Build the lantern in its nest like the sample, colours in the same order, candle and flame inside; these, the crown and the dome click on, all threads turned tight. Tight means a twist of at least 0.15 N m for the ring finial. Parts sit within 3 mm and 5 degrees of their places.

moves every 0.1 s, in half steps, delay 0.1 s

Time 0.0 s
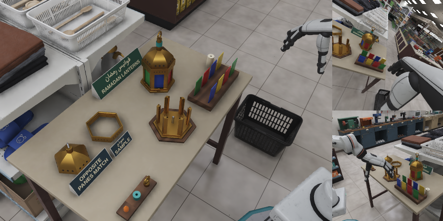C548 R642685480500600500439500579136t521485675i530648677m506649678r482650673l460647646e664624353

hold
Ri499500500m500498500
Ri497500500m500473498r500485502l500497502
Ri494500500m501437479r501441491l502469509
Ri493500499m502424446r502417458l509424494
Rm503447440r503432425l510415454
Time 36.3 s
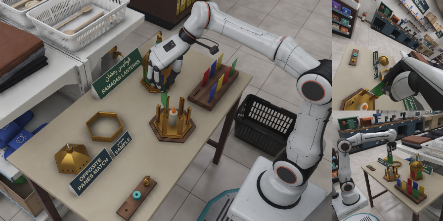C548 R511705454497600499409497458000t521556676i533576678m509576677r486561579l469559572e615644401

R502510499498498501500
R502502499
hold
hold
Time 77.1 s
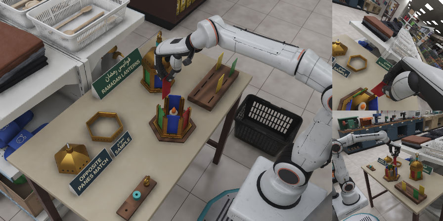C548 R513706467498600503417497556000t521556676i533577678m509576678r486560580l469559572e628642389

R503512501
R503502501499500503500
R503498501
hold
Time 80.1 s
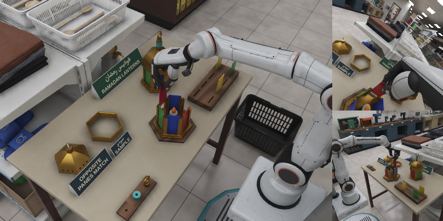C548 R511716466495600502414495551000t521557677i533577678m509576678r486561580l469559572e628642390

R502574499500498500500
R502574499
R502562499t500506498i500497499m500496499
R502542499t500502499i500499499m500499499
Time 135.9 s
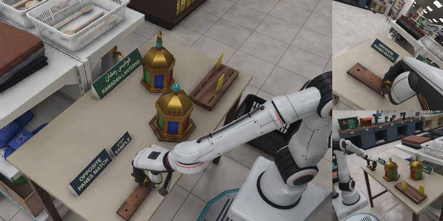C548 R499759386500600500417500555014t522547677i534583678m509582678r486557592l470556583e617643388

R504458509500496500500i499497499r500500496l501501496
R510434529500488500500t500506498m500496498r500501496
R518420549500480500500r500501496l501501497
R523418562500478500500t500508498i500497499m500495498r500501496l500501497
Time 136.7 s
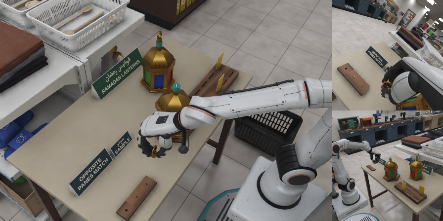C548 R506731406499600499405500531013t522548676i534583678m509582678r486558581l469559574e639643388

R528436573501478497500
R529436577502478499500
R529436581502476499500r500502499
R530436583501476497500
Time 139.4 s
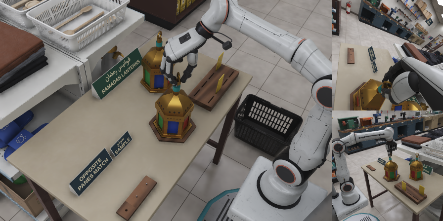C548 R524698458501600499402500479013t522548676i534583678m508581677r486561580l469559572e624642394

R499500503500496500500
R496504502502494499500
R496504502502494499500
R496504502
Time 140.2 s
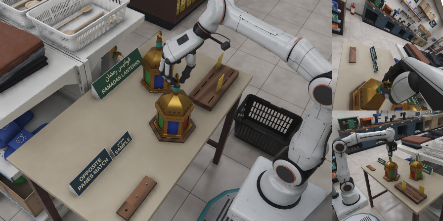C548 R523700459501600500403501475013t522548676i534583678m508581677r486561580l469559572e622642396

hold
Rt499509497i500498499m500495498
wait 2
R502500499500524500500
R502500499500550500500
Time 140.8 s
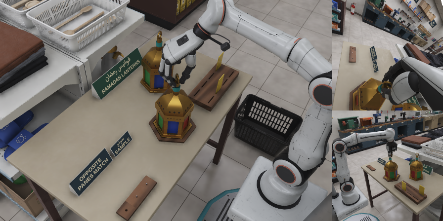C548 R523701459501600500403501477013t522547676i534582677m508581677r486561580l469559572e622642396

R502500499501560502500
R502500499501560502500
R502498499503562501500
R500498500503562501500
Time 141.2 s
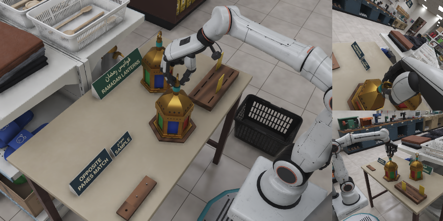C548 R524701459501600498402502521013t520548676i534583677m508581677r486561580l469559572e630642387

R500498500503558501500
R502498499502558499500
R502500499502558499500t501505499i500499500m500497499
R500500500502558499500t500501500i500499500m500499500
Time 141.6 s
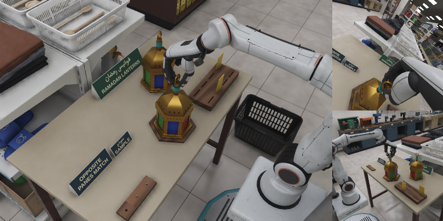C548 R524701459501600498424502566013t520548676i534583677m508582677r486561580l469559572e637643383

R500498500500552500500t500499500i500501500m500501500
R499498503497532497500t500498500i500502500m500501500
R496498506493512492500t500498500i500503500m500502500
R491500510483502485500t500498500i500503500m500502500
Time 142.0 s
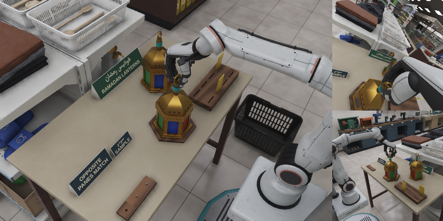C548 R524701459501600496443504582017t520545676i534584678m508583678r486561580l469559572e636643385

R490500513477500481500t501492500i500508500m500510500r500499502l500499502
R489500515473498481500t502485500i500513500m500515500r500500505l501497508
R489500515473500481500t502479499i500517500m500518500r500498506l500499506
R488500513473500481500t501488500i499514500m500514500r500495507l500499503
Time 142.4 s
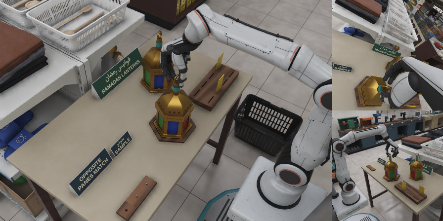C548 R522701460514597479445525580042t521533677i534596678m508596678r486561584l469557577e623642392

R487502512476498484500t500496500r500496506l501500502
R479500506487496490500r500498505l501500502
R471500503497492497500t500502500l501500502
R465498504500490500500r500500502l500500502
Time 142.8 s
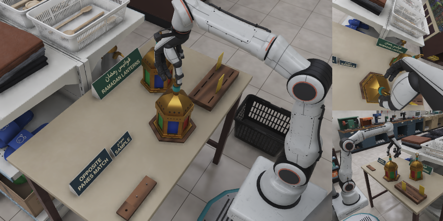C548 R517701462524591467446541574061t521525676i533607678m509607678r486556591l469557581e608645403

R464500513500488500500r500501502l500500502
R471500525500486500500t500502500r500501502l500500502
R486500534500486500500
R506498536501488502500t499503500l501499501
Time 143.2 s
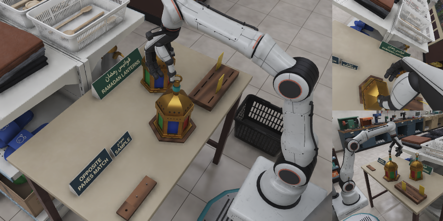C548 R511701465528591470440541568061t522524677i533607678m509607678r486557593l469557583e602647407

R521498530499488503500l501499501
R535498516499488503500
R540498503501488502500l500500501
R536498483500488500500t498500500
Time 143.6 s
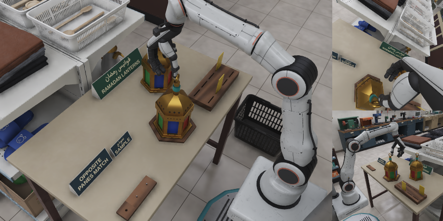C548 R515701471530591472434541563058t522528677i533607678m509607678r486557594l470556584e602648410

R530498468502486499500t498498500
R516498459502486499500t497496500
R499498455500488500500
R481500458498488501500t500496500
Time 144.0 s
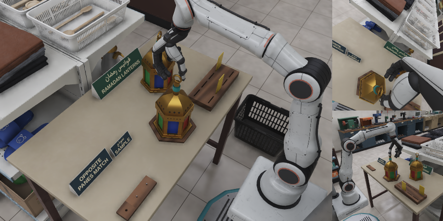C548 R520701464532591475428540556058t519528676i533607678m508607678r486557594l470556585e608645405

R469498467500486500500t502497501
R460498482500486500500t503499501
R459500500500488500500t504501500
R466500516498488501500t503503500
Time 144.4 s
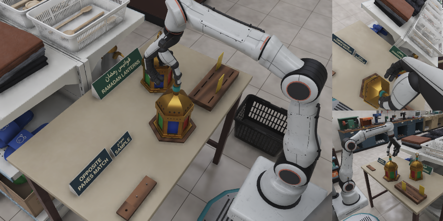C548 R513701459535591479422540548064t520522677i533607678m509607678r486557594l470556585e606646404

R477500529498488501500t502504500
R493498535500488500500t500504500
R510498535500488500500
R526498526501488502500t498503499
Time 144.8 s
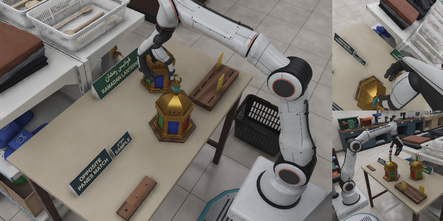C548 R509701465537591482418541540060t524525677i533607678m509607678r486557594l470556585e599649410

R537500515501488502500t496502499
R541498494500486500500
R539498480500486500500t497498500
R527498465500488500500t497496500
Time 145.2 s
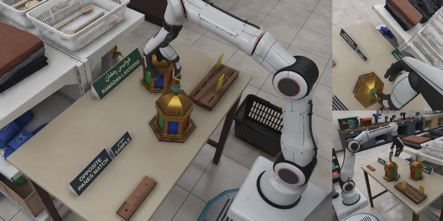C548 R516701467538591486415541532055t523531676i533607678m508607678r486557594l470556585e602648409

R513498458500488500500t498495501
R499498460500488500500t500495501
R492498469500490500500t502497501
R492500481t503499500
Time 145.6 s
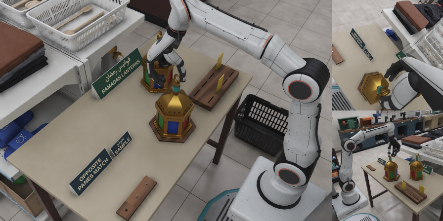C548 R517701459539592490412540524062t518524677i533607678m508607678r486557594l470556585e607645404

Rt504500500
Rt503502500
Rt503503500
R499498498
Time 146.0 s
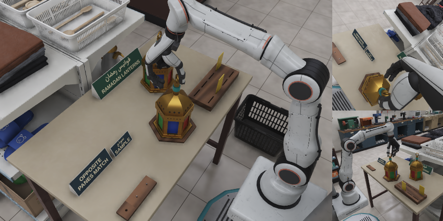C548 R517701458539591490412540523063t520523677i533607678m508607678r486557594l470556585e607645404

R492498490500496500500t502503500
R481498484500492500500t502504499
R467500488500490500500
R462500498500488500500
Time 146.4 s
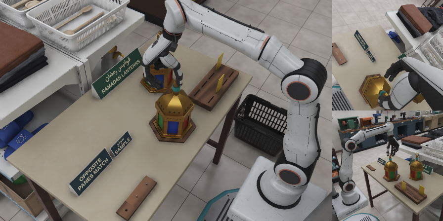C548 R514701456540591491411540520061t522524677i533607678m508607678r486557594l470556585e606646404

R469500515500488500500t500504500
R481498527498488501500
R497498536498486501500t498502500
R512500534500486500500t497500500
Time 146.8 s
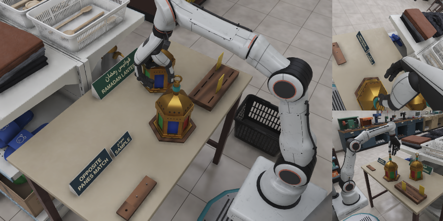C548 R508701459541591495409541511057t525528676i533607678m508607678r486557594l470556585e598649408

R528500525500488500500t496499500
R538498513500488500500
R543498495501486502500t497497500
R541498479500486500500t497496501
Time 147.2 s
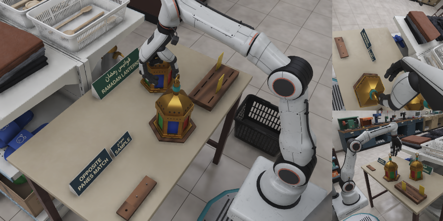C548 R514701463541591500409541501056t521530676i533607678m508607678r486557594l470556585e601648409

R529498464500488500500t498495501
R514498455500488500500t500495501
R498498453500488500500t502497500
R483498457500488500500t504499500
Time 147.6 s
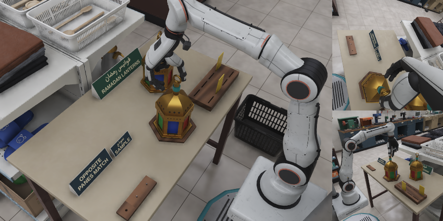C548 R518701455540592504409540492063t518523677i533607678m508607678r486557594l470556585e607646404

R470500469499488498500t504502500
R463500485499488498500t503504500
R465500504498486501500
R472498520498486501500t500505499
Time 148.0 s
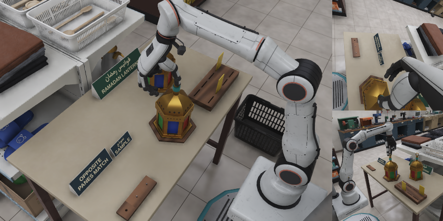C548 R510701452540591508410541483063t523523677i533607678m508607678r486557594l470556585e601647406

R485498532498488501500
R500500537500488500500t498503499
R518500534501488502500
R533500523500488500500
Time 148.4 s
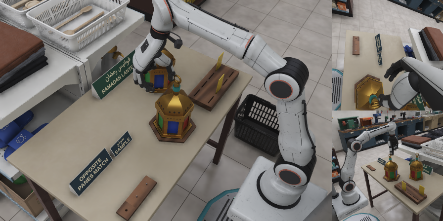C548 R508702458540591511412541476057t523528676i533607678m508607678r486557594l470556585e597650409

R542496509500486500500t498499500
R545498493500486500500t497497501
R540498475500486500500t498495501
R529498464500488500500t500495501
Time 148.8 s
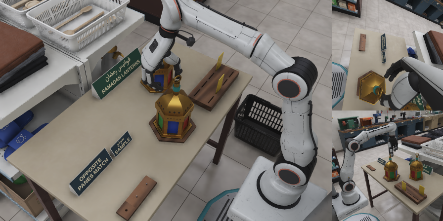C548 R516702459538591515415541467057t519529676i533607678m508607678r486557594l470556585e601648408

R515498462500490500500t502496501
R505498470499492503500
R510492487491496515500t503500500
R521484509485500528500t502502499i500498500m500497500
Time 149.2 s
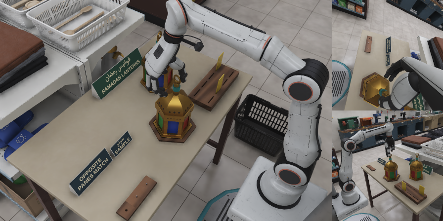C548 R519701452532593515416536459063t520523677i533607678m508607678r486557594l470556585e608645403

R528480521483500533500t501502499i500492500m500491500
R526482522484500535500i500489500m500488500
R525486520483502533500i500489500m500488500
R524488516486502529500i500490500m500488500
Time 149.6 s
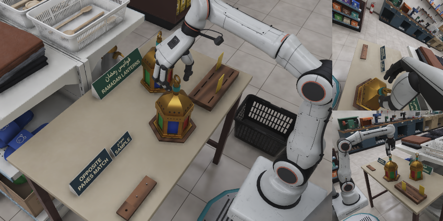C548 R522698456511599505411512457051t521525676i533598678m508597678r486557594l470556585e616643401

R515492509492500518500i500490500m500495500
R505496502i500496500m500495500
R500500500t500502500m501500500
Rt501509500i500499500m500496499r500500499l501500499
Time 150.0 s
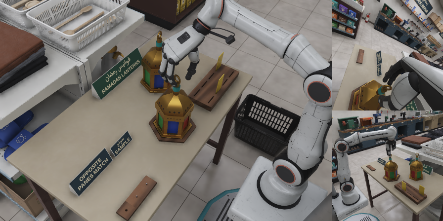C548 R524697457499600500410499457042t521525676i533588678m509588678r486557594l470556585e620643399

Rt500505500i500498500m500499500r499500500l501500500
Rt500508500r499500500
Rt500511500r500500501
Rt500513500
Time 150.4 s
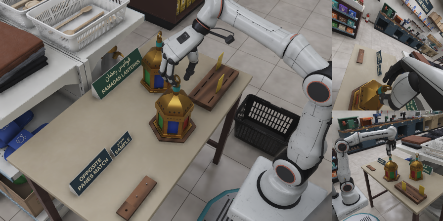C548 R524697457500600500410500457032t521533676i533586678m509586678r485557594l470556584e619643399

Rt500508500i500501500
R502498499500510500500t500507498i500495499m500495498r500500498l500500498
R500498500500528500500t500501500i500499500m501500500r500500499l500499500
R499498498500544500500t500501500m500499500
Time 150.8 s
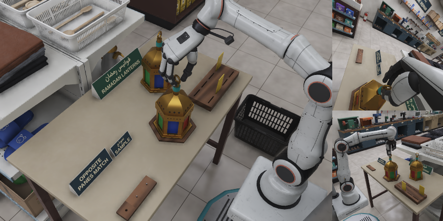C548 R524697457500600500408500462017t522546675i533584677m509584677r486557593l470556584e620643398

R499498498501558502500t501510498i499498499m500497499r500501498l500500498
R499498498503564501500t500500501i500501501m500501501r500500501l500501500
R499496498503566501500t500501500i500499500m500499500r500500501
R497496499503564503500t501508498i500496499m499495498r500500498l501501498
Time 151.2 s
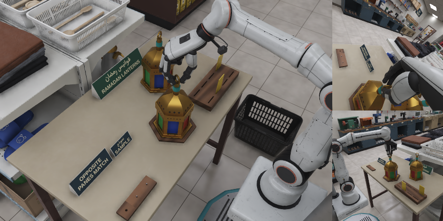C548 R523697457501600499400501504016t522547676i533585678m509585678r486557593l469556583e627642390

R498496501503560503500t502515495i499493497m499491496r500500496l501501496
R498496501503556501500t501508498i499497499m500495498r500500496
R496496502503552501500t500502500i500500501m500498500r500500496l501501497
R498496501503546501500t499498501i501502502m500500501r500500496l501501497
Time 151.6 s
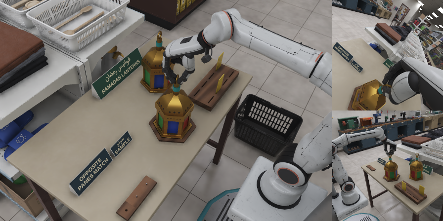C548 R523697457500600499412501547006t522553674i532579676m509580676r486557589l470557580e635643384

R498498501503542501500t500498501r500501496l500501497
R498498501502538499500t501498501i500502501m500499500r500501496l500501497
R501498502502536499500r499502498l500500498
R501500502502536499500t502500500m500499499r499501500l500499501
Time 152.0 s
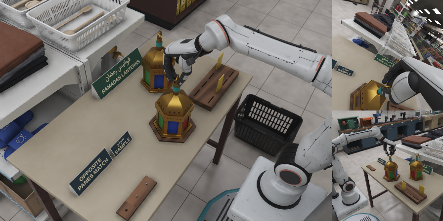C548 R522697457500600499430500572013t520548676i533582678m509583678r486558584l470558576e637643384

R501500502500536500500t502500500r500500502l501499503
R502500504500538500500i501501500r500500503l501499503
R502498504499538498500t502500500r500500503l501499503
R502498504501536497500r500500503
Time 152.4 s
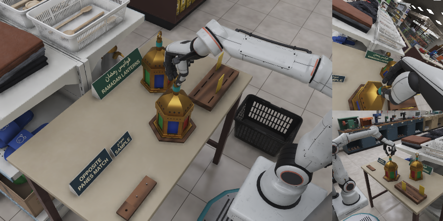C548 R522697458499600500453500588016t521547677i533583678m510585678r486558587l470557579e636643385

R502500504502536499500m499497499l500499502
R503500503500538500500r500500502
R503500503499538498500l500500501
R503500503499538498500l501500501
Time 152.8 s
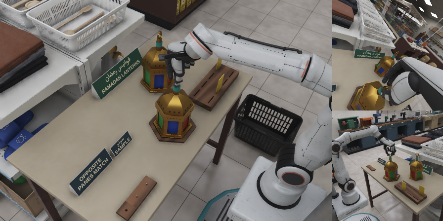C548 R522697458499600500482500598019t521545677i534583678m509586679r486558590l469556581e629642389

R504500500499536498500r500499501
R504500500499536498500
R505502502499538498500l500500501
R505502502499538498500
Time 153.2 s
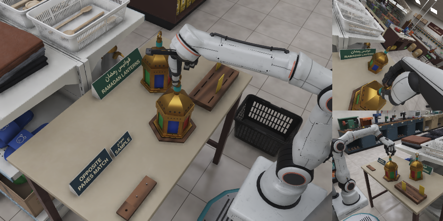C548 R521696459499600501506500600021t521543677i534583678m509587679r486557591l470556582e624642391

R505502502497538499500t500504499
R504502500497536499500
R506502500499536498500
R506502498498536496500i500502500m500501500
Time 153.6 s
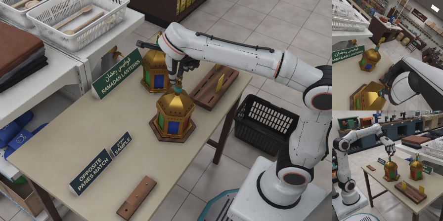C548 R522696459499600501537499593016t522546676i534583678m509584678r486557591l469556582e613643394

R504502498497538499500i500503500r500500503l501500502
R504504498497532499500m500502500
R506504498497518499500
hold
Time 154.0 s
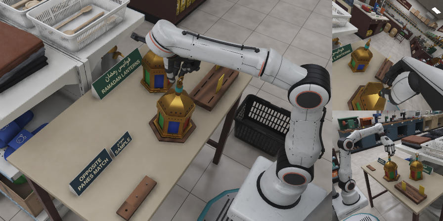C548 R522697460499600501556499583018t522547676i534586678m510587678r486557594l470556584e606645397

hold
R503502497497500499500m499499500
hold
hold
